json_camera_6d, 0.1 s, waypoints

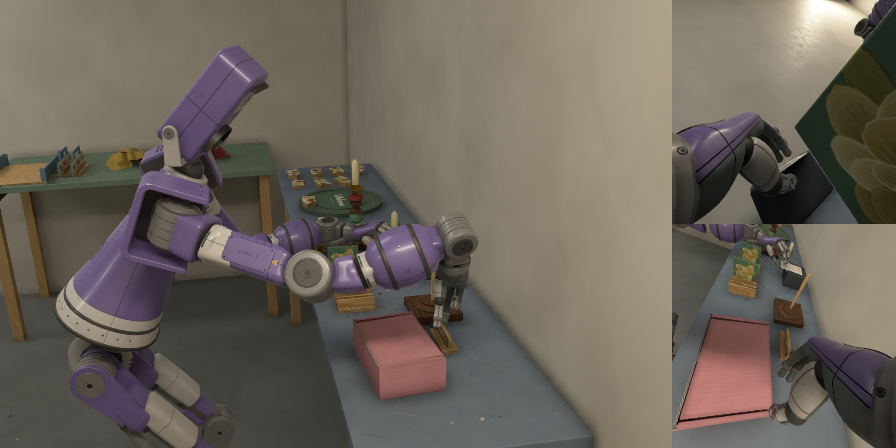R 217 202 1408, -15 98 13, 29 -8 95, 41, tips 15 19 124, 24 74 125, 6 75 125, -10 41 66. L 170 77 1977, 75 64 -15, -49 70 52, 25, tips 15 -27 124, 24 -67 125, 6 -67 125, -9 -40 66. Base. Camera 1624, -3 -94 -34
{"right": {"position": [0.217, 0.202, 1.408], "rotation": [-0.946, -0.177, 0.270, 0.287, -0.079, 0.955], "gripper": 0.041, "thumb": [0.015, 0.019, 0.124], "index": [0.024, 0.074, 0.125], "middle": [0.006, 0.075, 0.125], "ring": [-0.010, 0.041, 0.066]}, "left": {"position": [0.170, 0.077, 1.977], "rotation": [-0.438, 0.319, -0.841, -0.492, 0.697, 0.521], "gripper": 0.025, "thumb": [0.015, -0.027, 0.124], "index": [0.024, -0.067, 0.125], "middle": [0.006, -0.067, 0.125], "ring": [-0.009, -0.040, 0.066]}, "base": [0.000, 0.000, 0.000]}

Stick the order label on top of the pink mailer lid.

{"right": {"position": [0.217, 0.201, 1.408], "rotation": [-0.947, -0.170, 0.273, 0.289, -0.081, 0.954], "gripper": 0.041, "thumb": [0.015, 0.019, 0.124], "index": [0.024, 0.075, 0.125], "middle": [0.006, 0.075, 0.125], "ring": [-0.010, 0.041, 0.066]}, "left": {"position": [0.170, 0.077, 1.977], "rotation": [-0.436, 0.320, -0.841, -0.493, 0.696, 0.521], "gripper": 0.018, "thumb": [0.015, -0.032, 0.124], "index": [0.024, -0.063, 0.125], "middle": [0.006, -0.063, 0.125], "ring": [-0.009, -0.040, 0.066]}, "base": [0.000, 0.000, 0.000]}
